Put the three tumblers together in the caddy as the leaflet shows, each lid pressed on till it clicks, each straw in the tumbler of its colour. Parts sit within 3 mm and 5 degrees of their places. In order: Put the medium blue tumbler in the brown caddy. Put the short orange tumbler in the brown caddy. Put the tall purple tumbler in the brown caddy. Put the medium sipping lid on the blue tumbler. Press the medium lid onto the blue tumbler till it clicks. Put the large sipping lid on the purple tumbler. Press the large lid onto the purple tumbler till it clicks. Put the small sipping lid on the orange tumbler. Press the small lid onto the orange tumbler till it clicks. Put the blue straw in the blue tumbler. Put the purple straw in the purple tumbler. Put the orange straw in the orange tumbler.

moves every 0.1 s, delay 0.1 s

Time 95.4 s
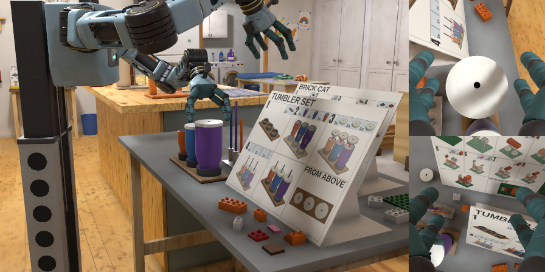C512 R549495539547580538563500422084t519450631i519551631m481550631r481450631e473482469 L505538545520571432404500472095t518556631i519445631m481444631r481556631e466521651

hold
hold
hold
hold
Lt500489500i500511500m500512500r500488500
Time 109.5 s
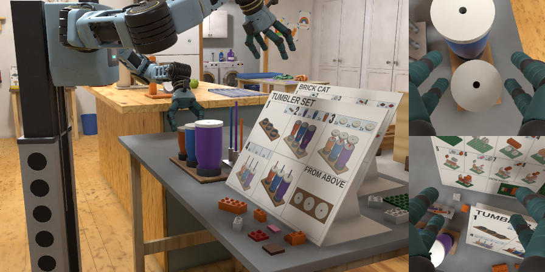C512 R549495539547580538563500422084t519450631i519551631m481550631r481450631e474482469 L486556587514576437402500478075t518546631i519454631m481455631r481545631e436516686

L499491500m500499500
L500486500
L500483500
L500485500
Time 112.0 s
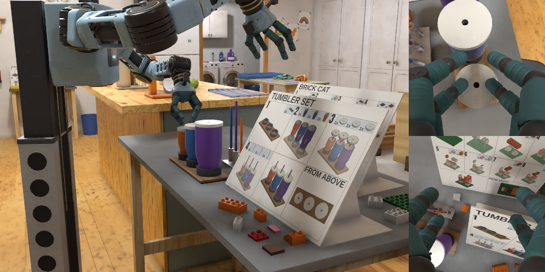C512 R549495539547580538563500422084t519450631i519551631m481550631r481450631e474482469 L486550587514576437402500478021t518519631i519481631m481482631r481519631e437515686

L499506500
L499507500
L499509500
L499510500
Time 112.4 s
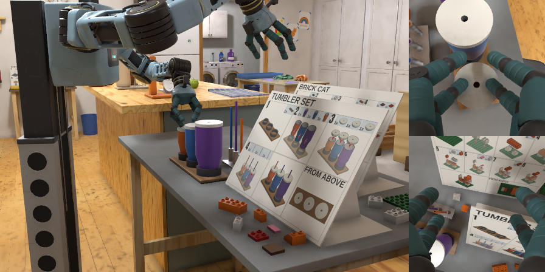C512 R549495539547580538563500422084t519450631i519551631m481550631r481450631e474481469 L486552587514576437402500478021t518519631i519481631m481482631r481519631e436515686

L499511500m500499500
L499511501
hold
L500509501m500500501
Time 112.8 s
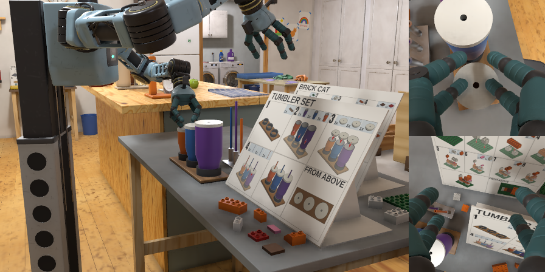C512 R549495539547580538563500422084t519450631i519551631m481550631r481450631e474482469 L485553587514576437402501478021t518519631i519481631m481481630r481518630e436515686

L500504501
L500498501m500500502r500501502
L499491500r500501502
L499488500
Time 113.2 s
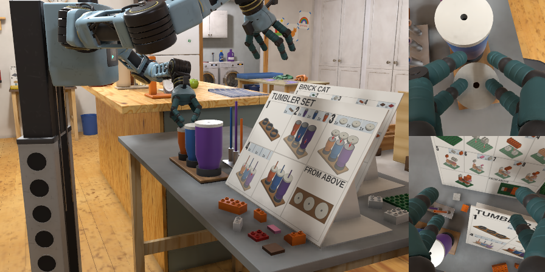C512 R549495539547580538563500422084t519450631i519551631m481550631r481450631e474482469 L486552587514577437402500478021t518519631i519481631m481481631r481519631e437515686

hold
Lm500500499r500500499
hold
L499499500
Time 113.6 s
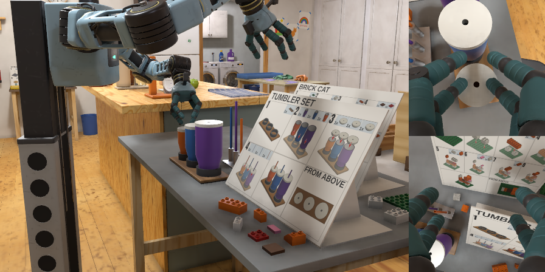C512 R549495539547580538563500422084t519450631i519551631m481550631r481450631e474482469 L486549587514577437402500478021t518519631i519481631m481481632r481519632e437515687

hold
L499495501t500501500i500499500m500499500r500501500
L499487503500499500500
L503479505500496500500i500499500
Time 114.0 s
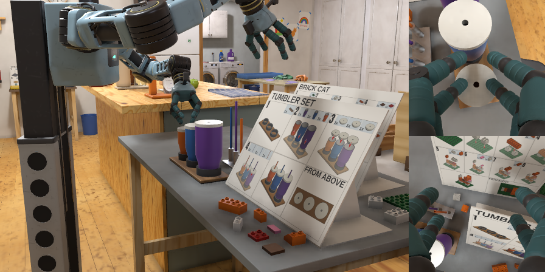C512 R549495539547580538563500422084t519450631i519551631m481550631r481450631e474482469 L486549588514576437402500478022t518519631i519481631m481481631r481520631e437514687

L511473506500492500500
L521473507499488500500
L530476506499484500500
L535481506499482499500
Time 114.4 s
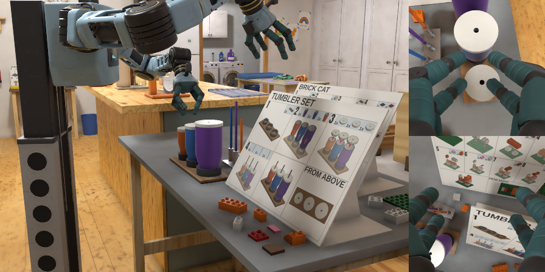C512 R549495539547580538563500422084t519450631i519551631m481550631r481450631e474482469 L490540590520576439405500468023t518520631i519480631m481480631r481520631e440512687

L537486505500481499500
L539489505500481499500
L541490504500481499500
L539492504499483499500
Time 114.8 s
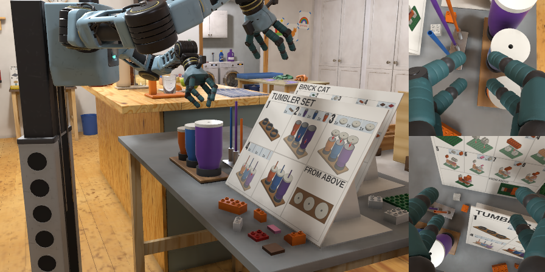C512 R549495539547580538563500422084t519450631i519551631m481550631r481450631e474482469 L504535592533576444414499448023t518520631i519480631m481480631r481520631e445513683

L533493503500486499500
L523496503500491499500
hold
L504499501
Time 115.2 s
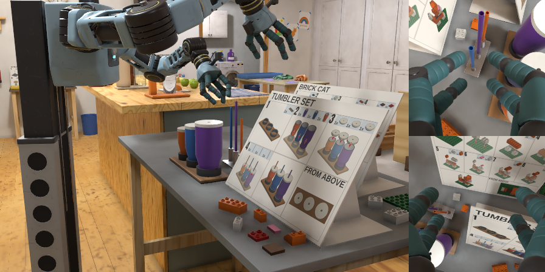C512 R549495539547580538563500422084t519450631i519551631m481550631r481450631e474482469 L516533593541576450423500436023t518520631i519480631m481480631r481520631e450513680

hold
hold
hold
L501508498t500497499i500503499m500503499r500496499
L503517496t500493498i500508498m500509498r500491498
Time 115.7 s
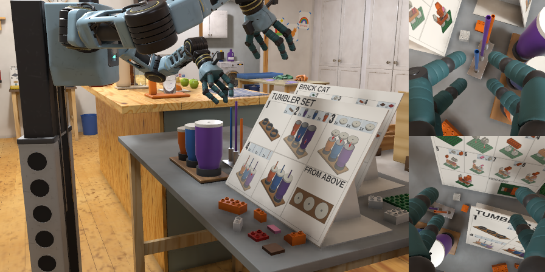C512 R549495539547580538563500422084t519450631i519551631m481550631r481450631e474482469 L516533593542576450424500435022t518519631i519481631m481480631r481520631e450514680

L505525493t500497499i500503499m500503499r500497499
L506528492t500501501i500499501m500499501r500501501
L505524492t500503501
L504520494
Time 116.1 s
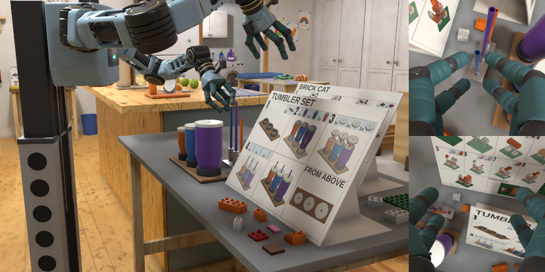C512 R549495539547580538563500422084t519450631i519551631m481550631r481450631e474482469 L519542590542576450424500436018t518517631i519483631m481483631r481517631e450517677

L502512496
L500505498
hold
hold
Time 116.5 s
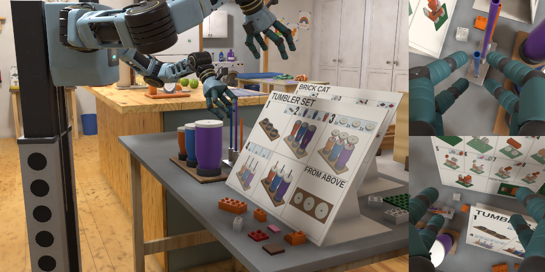C512 R549495539547580538563500422084t519450631i519551631m481550631r481450631e474482469 L519545589542576450424500435019t518518631i519482631m481482631r481518631e450518676

L499500501t500495500i500505500m500505500r500495500
L499501501
Lt500495500i500505500m500505500r500495500
Lt500495500i500505500m500505500r500494500
L499500500t500495500i500505500m500505500r500495500
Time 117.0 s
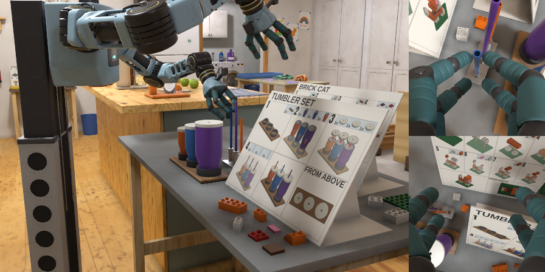C512 R549495539547580538563500422084t519450631i519551631m481550631r481450631e474482469 L520546589542576450424500435009t518513631i519487631m481487631r481513631e450518676

Lt500495500i500505500m500505500r500494500
Lt500500499i500501500m500505500r500494500
Lt500498499i500502499r500497499
Lt500495498i500507497m500505498r500496498
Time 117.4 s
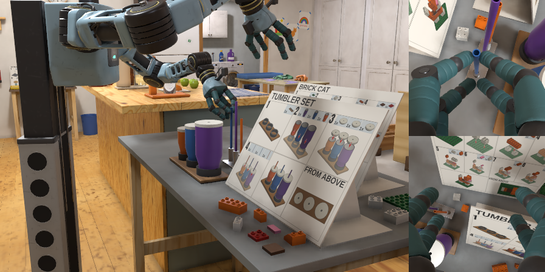C512 R549495539547580538563500422084t519450631i519551631m481550631r481450631e474482469 L520546589542576450424500435005t518510631i519489632m481492631r481507632e450518676

L499498500t500492497i500512495m500509495r500491495
L499489500t500490496i500515493m500512493r500488493
L499477500m500511494r500489494
L499467500e509494498
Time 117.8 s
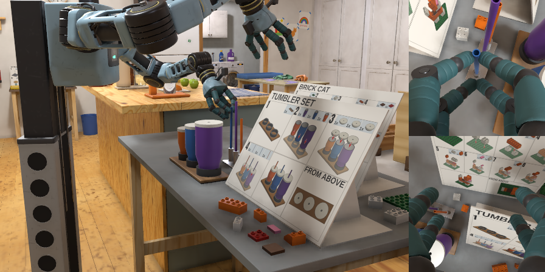C512 R549495539547580538563500422084t519450631i519551631m481550631r481450631e474482469 L520544589542576450424500435002t518508631i519490631m481494630r481505630e451517676

L499461500
L498454499500503500500
L496447498500507500500
L489443495500511500500
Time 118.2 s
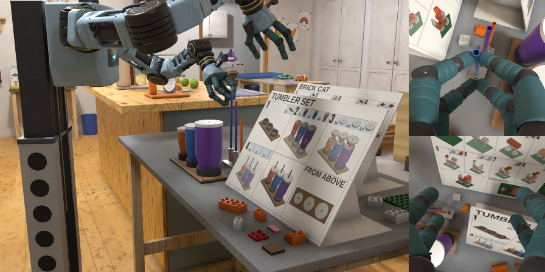C512 R549495539547580538563500422084t519450631i519551631m481550631r481450631e474482469 L519530589542576449423500437002t518508631i519490631m481494630r481505630e455513676

L482441491500514500500
L474445486500515500500
L467451482500516500500
L460462479500516500500
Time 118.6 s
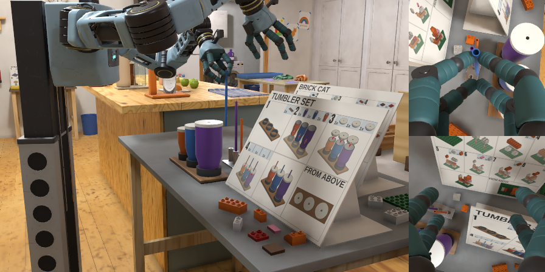C512 R549495539547580538563500422084t519450631i519551631m481550631r481450631e474482469 L513511586533576444414501449002t518508631i519490631m481494630r481505630e462506674

L455474477500516500500
L456488477500513501500
L460500479499511501500
L471512485499509501500
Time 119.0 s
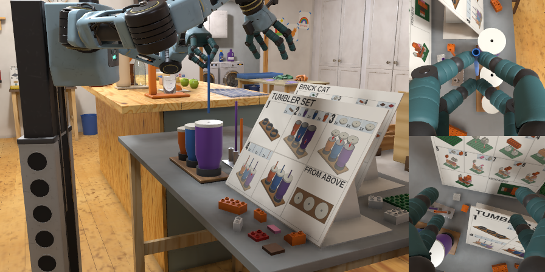C512 R549495539547580538563500422084t519450631i519551631m481550631r481450631e474482469 L498502578523576439406501465002t518508631i519490631m481494630r481505630e465504671

L483519491
L492516497500504500500
hold
hold
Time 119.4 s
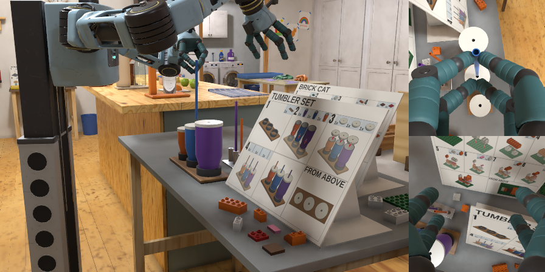C512 R549495539547580538563500422084t519450631i519551631m481550631r481450631e474482469 L493508575519576437404500471002t518508631i519490631m481494630r481505630e464507671

hold
hold
L498505502
L497509503500500499500
L497511503
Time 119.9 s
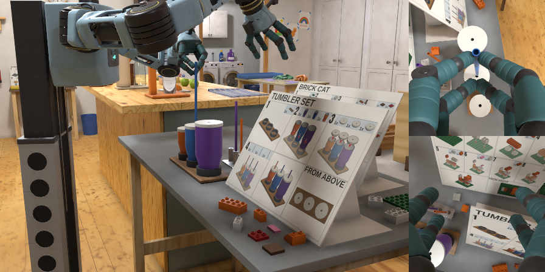C512 R549495539547580538563500422084t519450631i519551631m481550631r481450631e474482469 L492509575519576437404500472002t518508631i519490631m481494630r481505630e463508672

L497509502
L498508501
L499507500
hold
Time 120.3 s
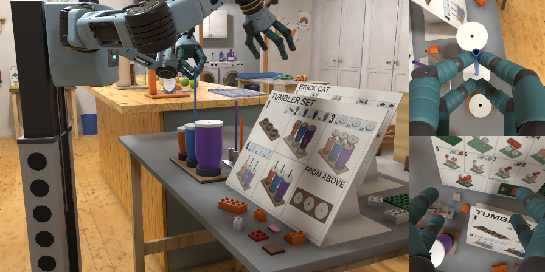C512 R549495539547580538563500422084t519450631i519551631m481550631r481450631e474482469 L492512575519575437404501472002t518508631i519490631m481494630r481505630e461509673

L499502500
hold
hold
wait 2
L499508501
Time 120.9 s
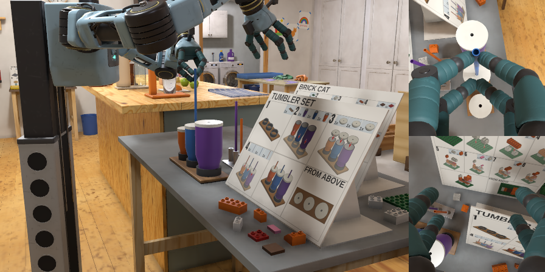C512 R549495539547580538563500422084t519450631i519551631m481550631r481450631e474482469 L492513575519575437404501472002t518508631i519490631m481494630r481505630e461509673

L499519501e490511502
L499532501
L499541501
L499547501
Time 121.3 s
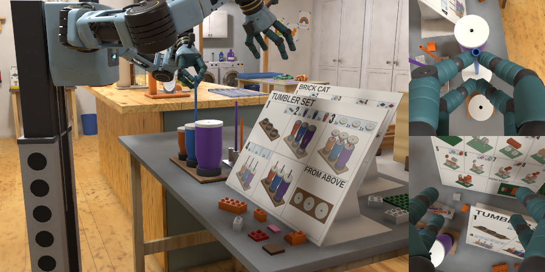C512 R549495539547580538563500422084t519450631i519551631m481550631r481450631e473481469 L492522575519575437404501472002t518508631i519490631m481494630r481505630e456514674

L498549501
L498546501
L498540501
L499530501
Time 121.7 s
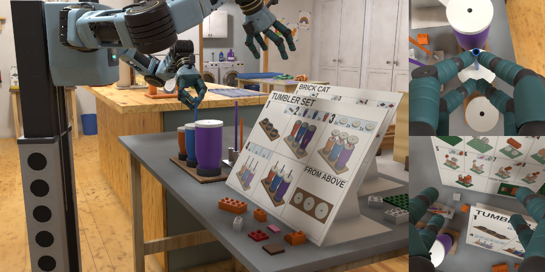C512 R549495539547580538563500422084t519450631i519551631m481550631r481450631e473481469 L492539575519575437404501472002t518508631i519490631m481494630r481505630e449519676

L499520501
Lt500495498i500511495m500507497r500493497
Lt500497500i500508497m500503499r500497499
L499500500t500497499
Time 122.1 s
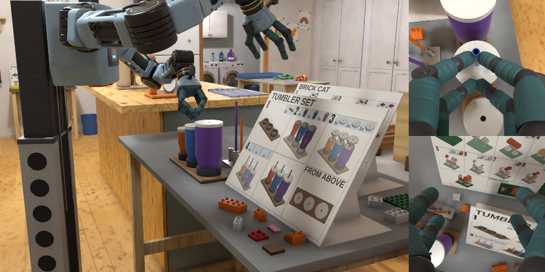C512 R549495539547580538563500422084t519450631i519551631m481550631r481450631e474481469 L492544576519575437404501472002t518509631i519490631m481493631r481506630e447520676

Lm500504498r500496498
hold
Lt500497499i500506498m500503499r500497499
L499499500t500499500i500502500m500501500r500499500
Lt500501500i500499500m500499500r500501500
Lt500503500i500497500m500497500r500503500
Lt500505500i500495500m500495500r500505500
Lt500511500i500489499m500489500r500512500
L499498501t500509499i500493499m500490500
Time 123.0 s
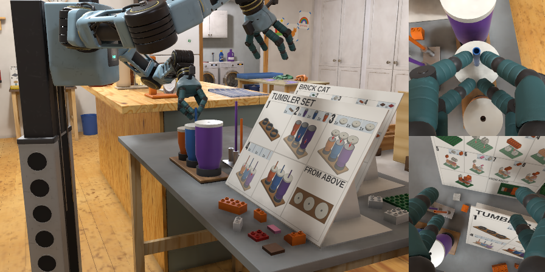C512 R549495539547580538563500422084t519450631i519551631m481550631r481450631e474481469 L492544576519575437404501472011t519513631i519486632m481489631r481510631e447520676

L497490505r500508500
L496482510t500501500i500499500
L496474514499499500500m500498500
L499471516499497500500
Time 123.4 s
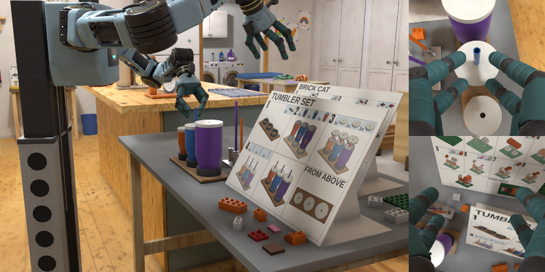C512 R549495539547580538563500422084t519450631i519551631m481550631r481450631e473481469 L491540577519575437404501472024t519520631i519480631m481481631r481519631e447518679

L510471515499492499500
L522475513499488499500
L534481508498484499500
L542486504498481500500
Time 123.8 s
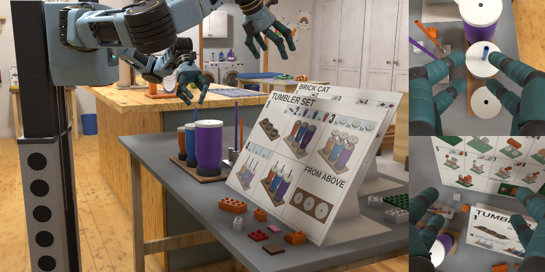C512 R549495539547580538563500422084t519450631i519551631m481550631r481450631e474481469 L496530583526574439407501462024t519520631i519480631m481480631r481520631e449514680

L546491501497480499500
L547494500498480499500
L541496500498483499500
L533497500499487499500
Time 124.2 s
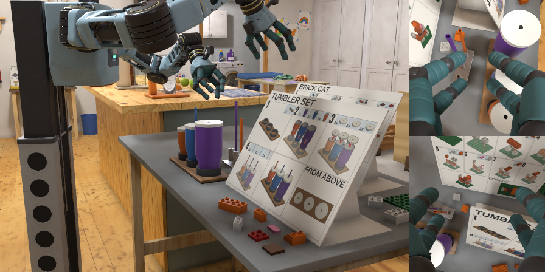C512 R549495539547580538563500422084t519450631i519551631m481550631r481450631e474481469 L512527583540573444418500442024t519520631i519480631m481480631r481520631e455515675

L520498500
hold
hold
hold
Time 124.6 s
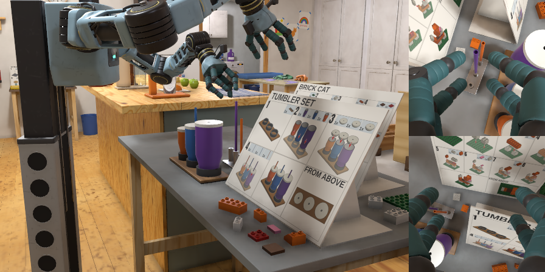C512 R549495539547580538563500422084t519450631i519551631m481550631r481450631e473481469 L520527583544572447424500436024t519520631i519480631m481480631r481520631e457515673

hold
L499500500
L500501499t500499500i500501500m500501500r500499500
L502508498t500496498i500506498m500506498r500494498
L504516495t500499500i500501500m500501500r500499500
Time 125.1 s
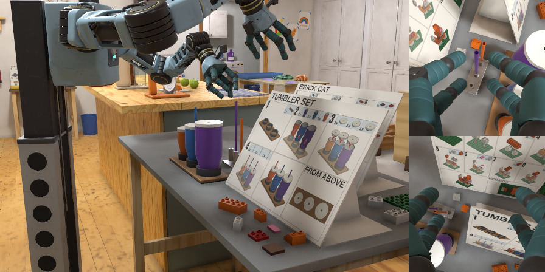C512 R549495539547580538563500422084t519450631i519551631m481550631r481450631e473481469 L520527583545572447424500435023t519519631i519480631m481480631r481519631e457515672

L505524493t500497499i500505499m500504499r500496499
L506527492t500495499i500508498m500508498r500492498e497514491
L505525493t500499500i500501500m500501500r500499500
L504519494t500502501i500497501m500497501r500503501
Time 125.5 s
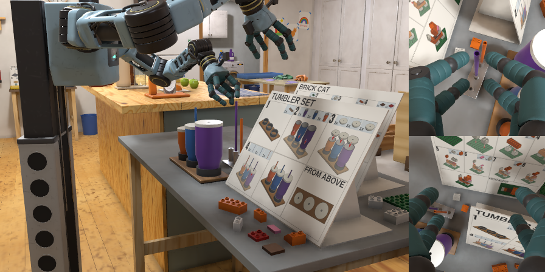C512 R549495539547580538563500422084t519450631i519551631m481550631r481450631e474482469 L522535581545572447424500436012t519515630i519487629m481486629r481513629e456519670

L502511497
hold
L499501500
hold
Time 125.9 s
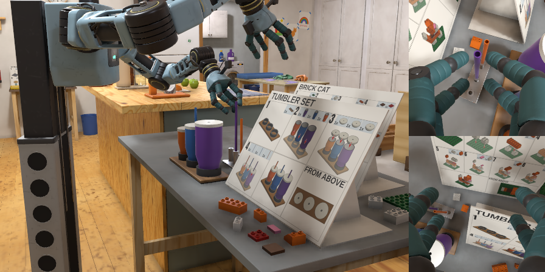C512 R549495539547580538563500422084t519450631i519551631m481550631r481450631e474482469 L523539579545572447424500436018t519518631i519483631m481482631r481517631e456520669

hold
L499500500t500495500i500504500m500504500r500496500
L499501500
Lt500495500i500504500m500504500
L499501500t500495500i500504500m500504500r500496500
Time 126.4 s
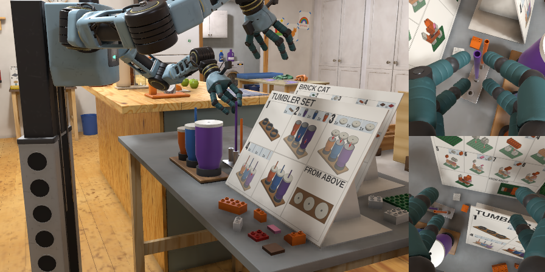C512 R549495539547580538563500422084t519450631i519551631m481550631r481450631e474482469 L523540579545572447424500435010t519513631i519486631m481486631r481514631e456520669

Lt500495500i500504500m500504500r500496500
Lt500495500i500504500m500504500r500496500
Lt500501500i500499500m500504500r500496500
Lt500501500m500504501r500496501
